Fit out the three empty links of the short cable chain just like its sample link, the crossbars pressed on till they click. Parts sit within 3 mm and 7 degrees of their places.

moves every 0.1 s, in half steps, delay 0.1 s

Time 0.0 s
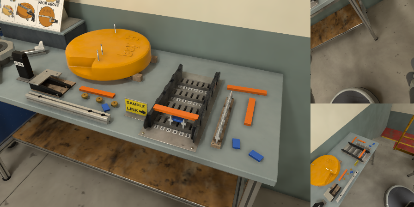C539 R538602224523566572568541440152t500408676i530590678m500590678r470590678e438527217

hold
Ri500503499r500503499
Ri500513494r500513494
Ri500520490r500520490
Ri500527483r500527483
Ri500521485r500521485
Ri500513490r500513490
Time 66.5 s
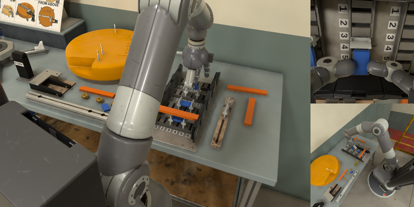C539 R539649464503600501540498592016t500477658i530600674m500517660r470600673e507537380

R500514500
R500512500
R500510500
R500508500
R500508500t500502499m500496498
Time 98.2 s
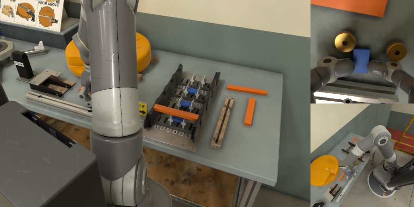C539 R448662449502600500597498476016t500477658i530620661m500517660r470621660e479531379

Ri500492506r500492506
Ri500492506r500492506
Ri500492505r500492505
Ri500492505r500492505
Ri500492505r500492505
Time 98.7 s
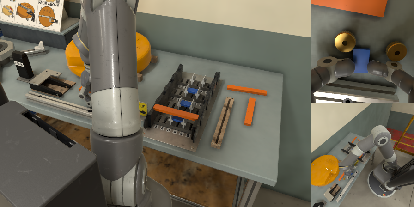C539 R448662449502600500597498476016t500477658i530608669m500517660r470608669e479531379

Ri500492504r500494504
R501498502r500493504
R500490500
R500476500
R500442500
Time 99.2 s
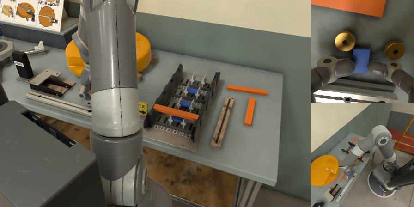C539 R448659449503600500597497476016t500478658i530601673m500517660r470601673e479531377

R503412501502498499500
R512402502508494499500
R528412506516488498500
R561444518526476494500
R592474529530464490500
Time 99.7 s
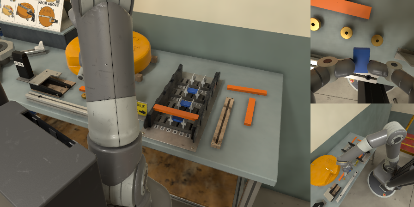C539 R455637451504599513599498486016t500478658i530600673m500517660r470600673e478524358

R610494535529458486500
R617500536528456484500
R617500538525456481500
R620500539520456481500
R618502540511456480500
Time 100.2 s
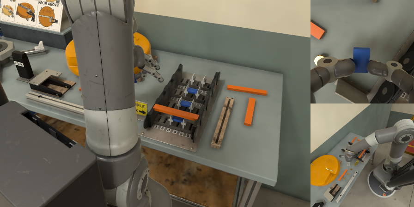C539 R486636462507592539595482526016t500478658i530600673m500517660r470600673e480523350

R621502541504458479500
R617500543497460482500
R614500542489460483500
R617500543481458484500
R618500545473456487500
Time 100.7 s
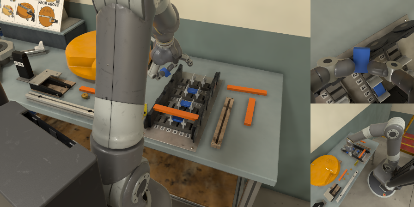C539 R519636474506593535573472563016t500478658i530600673m500517660r470600673e493527364

R613500544470458491500
R610500541471460492500
R595516537471464497500
R578536531471470499500
R548544521478482500500
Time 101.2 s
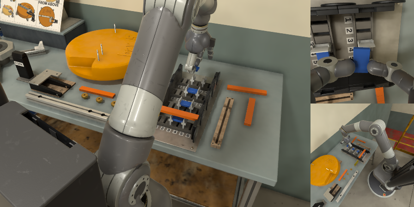C539 R544639483502599511546489588016t500478658i530600673m500517660r470600673e509539384

R517536510487492499500
R503520501493498499500
hold
hold
R498500501502500499500
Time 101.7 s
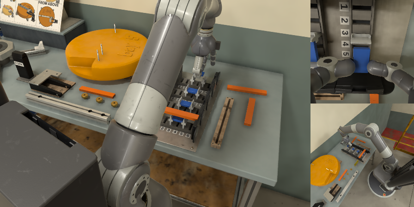C539 R549645485502600502540498591016t500478658i530600673m500517660r470600673e515549394

R498500501
hold
R500502500
R500508500499498498500
R500514500
R500514500
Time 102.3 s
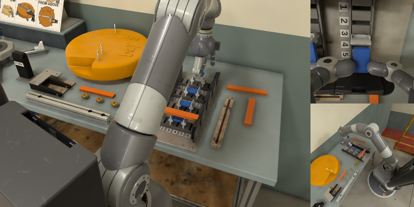C539 R549647485503600502539497592016t500478658i530600673m500517660r470600673e514550395

R500514500
R500516500
R500514500
R500512500
R500508500
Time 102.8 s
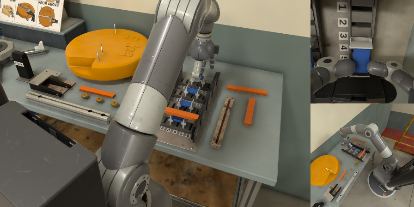C539 R549651485503600502539497592016t500478658i530600673m500517660r470600673e515551395

R500508500t500503499
R499506498t500501500m500498499
Rt500499500m500501500
Rt500498500m500502500
Rt500497500m500503500
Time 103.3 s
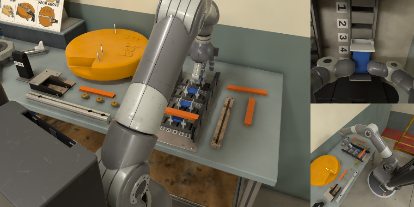C539 R549652485503600502539497592017t500477658i530600673m500517660r470600673e515551396

Rt500499500i500510495m500504500r500510494
Ri500514492r500515491
Ri500515490r500516490
Ri500514490r500513491
Ri500510492r500509493
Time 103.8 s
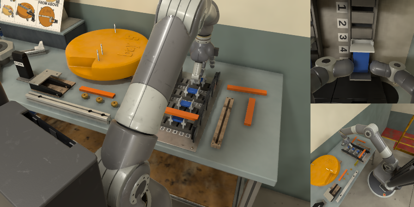C539 R549652485503600502539497592022t500476658i530615664m500521660r470616664e515551396

Ri500506495r500506495
Ri500502498
Ri500503497r500502498
Ri500505496
R500492500
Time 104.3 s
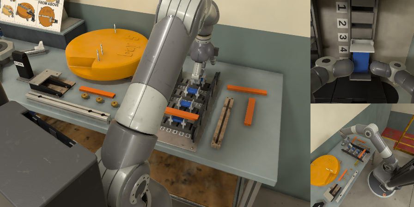C539 R549652485503600502539497592022t500476658i530621660m500522660r470624658e515551396

R500482500
R500462500i500501499
R500442500
R500446500
R500464500
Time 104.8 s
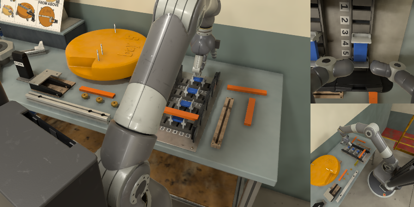C539 R549641485503600502539497592022t500476658i530624657m500522660r470624657e513548393

R502484499
R502494499
hold
R500500500
hold
Rt500496505i500498502m500504504r500498502
Rt500481515i500489509m500521515r500489509
Rt500455521i500479515m500547520r500477516
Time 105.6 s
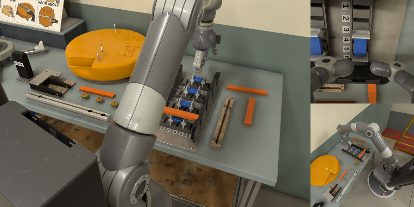C539 R549639485503600502539497592028t500473661i530623658m500524663r470623658e513548393

Rt500440513i500472517m500553513r500472517
Rt500454503i500477512m500544501r500477512
Rt500475497m500523497
Rt500488496m500512497
Rt500494498m500505499
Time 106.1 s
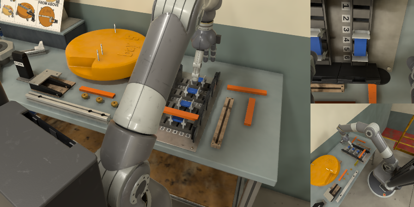C539 R549639485503600502539497592152t500412678i530592677m500587679r470592678e513548393

Rt500498499i500497501m500499500r500497501
R502490499t500508499i500489500m500489500r500489500
R506480498t500511500i500488500m500488500r500488500
R520474492507498495500t500510499i500489499m500490499r500490499
R541478485513496488500t500508499i500489499m500489499r500489499
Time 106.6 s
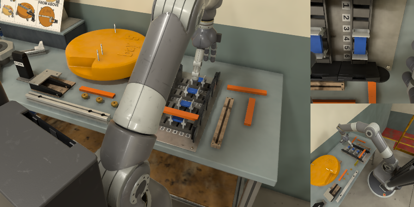C539 R550636485503600503539496592137t500418677i530579678m500579678r470579678e513546391

R563482474517496484500t500507500i500488500m500488500r500488500
R582490468520494481500t500506500i500487500m500488500r500488500
R591496465525494477500t500507499i500487500m500487500r500487500
R597500462527492476500t500508499i500487500m500488500r500488500
R595504463527492476500t500509499i500487500m500488500r500488500
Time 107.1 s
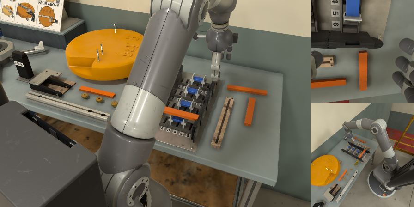C539 R568633478518596519533476591112t500427676i530562678m500562678r470563678e513539380

R592510466525494477500t500510500i500487500m500488500r500488500
R577520471521496478500t500510500i500488500m500488500r500488500
R560530477517496482500t500511500i500488500m500488500r500488500
R540534486511496489500t500512500i500488500m500488500r500488500
R518532492t500511500i500488500m500488500r500488500
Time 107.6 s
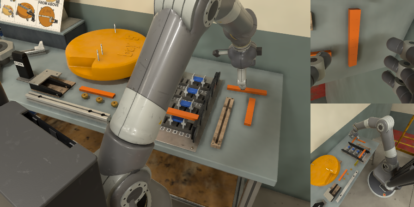C539 R591637470534585540520452585080t500440676i530543678m500544678r470544678e516536370

R504520498501500497500t500512500i500488500m500488500r500488500
Rt500512500i500490500m500489500r500489500
Rt500512500i500495500m500495500r500495500
Rt500512500i500497500m500496500r500496500
Rt500512500
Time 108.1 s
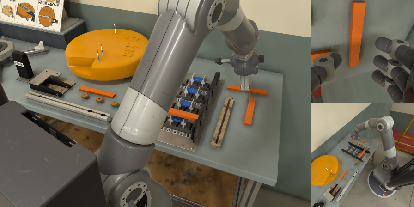C539 R593642469536583542518450584045t500459676i530527678m500527678r470528678e517537371

Rt500512500m500499500
Rt500504499i500497499m500497499r500496499
Rt500501500i500499500m500500501r500499500
R503502501497500503500t500504499i500499500m500498500r500499500
R504502505492500508500t500511497i500496499m500495499r500496499
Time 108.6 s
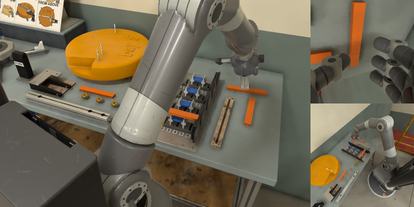C539 R593642469536584542518450585032t500469675i530525678m500525678r470524678e518537371

R511508511484500513500t500503501i500501501m500501500r500501501
R515514515474500521500t500499501
R517522519469500526500r500503501
R517526519469500526500i500501500
R513530516473500524500
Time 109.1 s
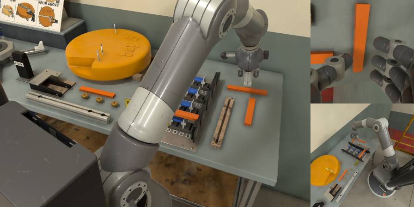C539 R596646473520595523525472593029t500473676i530525678m500525678r470525679e529550383

R512532514476500521500
R512534514476502521500
R509540511481502517500
R506546508486500512500
R503530503
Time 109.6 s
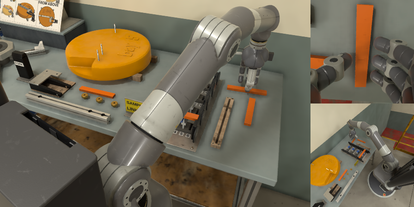C539 R599656476501600502529498596030t500472676i530525678m500526678r470526679e538573399

R503514501t500503501i500495500m500496500r500495500
R500504500t500504500m500495500r500495500
R500508500t500505500i500495500m500495500r500494500
Rt500505500i500495500m500495500r500494500
Rt500505500i500495500m500495500r500494500
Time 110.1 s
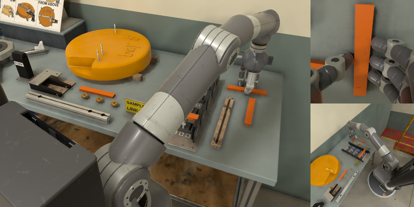C539 R599658476500600500528500596023t500475676i530521678m500521678r470520678e539575399

Rt500500499i500499500m500494500r500499500
Rt500504498i500498499m500498499r500498499
Rt500510497i500496498m500497498r500496498
Rt500516495i500493498m500495498r500493498
R500506500t500517495i500493498m500494498r500493498
R501496502t500515495
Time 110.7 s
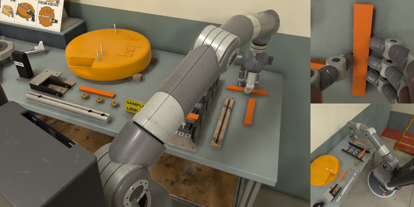C539 R599658476500600500528500596019t500476676i530518678m500518678r470518678e539575400

R498480501
R495440498507500495500m500493497r500492497
R489410494513500490500
R475418487519502488500e469400435
R464446480519502488500
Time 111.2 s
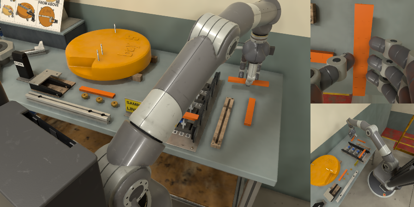C539 R597643475506599509529490595018t500476676i530518678m500518678r470518678e534560391

R459458478519502488500
R451462477521502487500
R441476472521502487500e445426425
R430490466519502488500
R423498465520504490500
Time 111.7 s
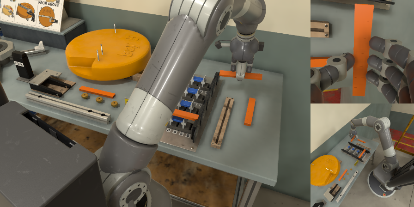C539 R582636468519594527528468591018t500476676i530518678m500518678r470518678e519538371

R407498458518504491500
R393500449514504492500
R383500447504504500500
R384500448491504510500
R387500451479504517500
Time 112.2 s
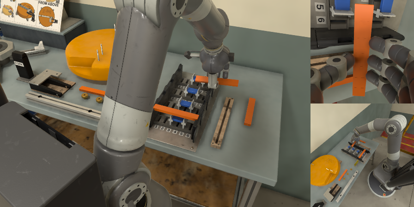C539 R556635457524590535530458586018t500476676i530518678m500518678r470518678e499527357

R390500452471504523500
R401500459463504526500
R417502467461504527500
R449512480469502524500
R477518492477502518500
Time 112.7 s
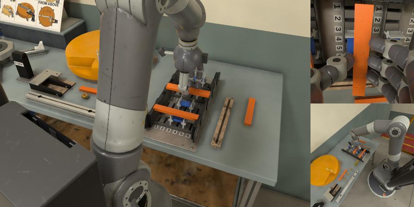C539 R528636444505600506539492592018t500476676i530518678m500518678r470518678e493525356

R494516500485500511500
hold
hold
hold
R500504500502500504500
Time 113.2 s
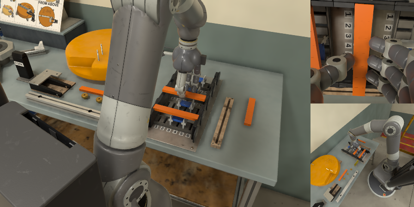C539 R528638444500600500539500592018t500476676i530518678m500518678r470518678e497527360

R499510503503498507500t500521492i500489496m500490497r500489496
R500512500503498507500t500523490i500487495m500489496r500488495
R500510500t500523490
R500510500t500523490i500487495r500487495
R500510500
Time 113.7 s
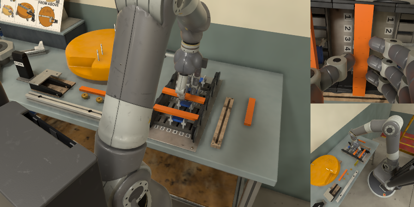C539 R527641444496600502538500592018t500477676i530518678m500518678r470517678e498527361

R502506499m500489496
R504500498
hold
R504500498
R502502499499500498500
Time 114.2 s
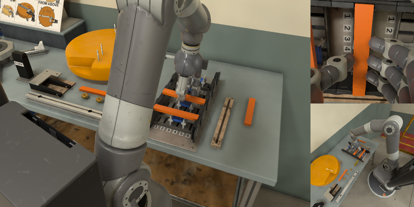C539 R528642444496600502538500592018t500477676i530518678m500518678r470517678e499528361

R500504500498500496500
R500506500498500494500
R500506500498500494500
R500508500498500496500
R500510500
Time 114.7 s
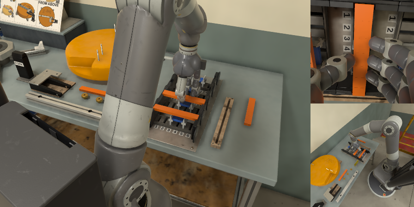C539 R528643444500600500538500592017t500477676i530518678m500518678r470517678e498528362

R500512500
R502514499
R502514499
hold
hold
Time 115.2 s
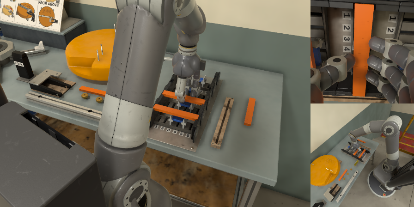C539 R527644444500600500538500592017t500477675i530518678m500518677r470518678e499528362

R502506499
R500500500
R500498500
R500496500
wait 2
Rt500512496i500493498m500494498r500494498
R502498499t500501500i500499500m500499500r500499500
Rt500499500i500501500m500501500r500501500
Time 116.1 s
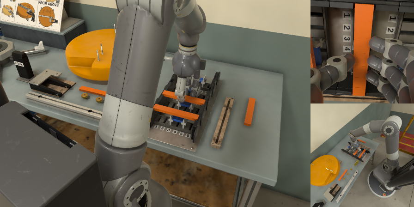C539 R527643444500600500538500592019t500476676i530519678m500519678r470518678e498528362

R500500500t500498500i500503500m500503500r500503500
Rt500497499i500504499m500504499r500504499
Rt500495500i500506500m500506500r500507500
Rt500495500i500505500
R500498500t500499500i500502500r500503500
R500486500t500501500m500501500
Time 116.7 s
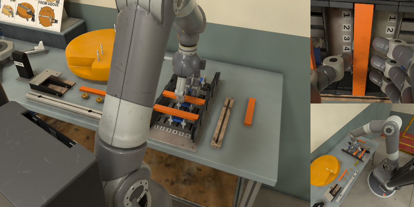C539 R528643444500600500538500592031t500471676i530525678m500525678r470526678e498528362

R504472498500502500500
R516460496503512497500
R534458494506526493500
R565474489513550490500
R591492484521570487500
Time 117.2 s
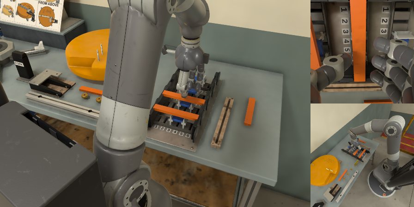C539 R533635444504600503552495586030t500472676i530525678m500525678r470526678e495526357

R606500480527580487500
R610500483532584489500
R610502483536584492500
R609502481539582495500
R609504481542578498500
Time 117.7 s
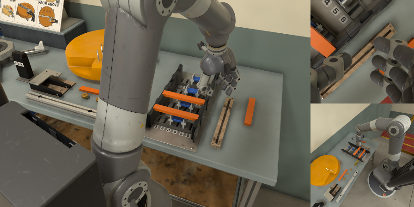C539 R563634439522595521594473521030t500472676i530525678m500525678r470526678e495525353

R605510483543574500500
R587536486538562502500
R563558489529544501500
R534556494517524499500
R512540497
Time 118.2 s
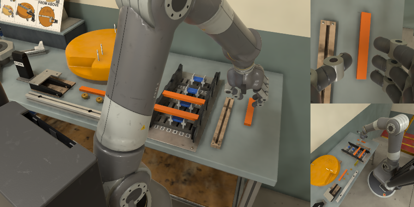C539 R585641436536587533590478461030t500472676i530525678m500526678r470526678e501527356

R502518499503502497500
hold
R497502499500500500500
hold
hold
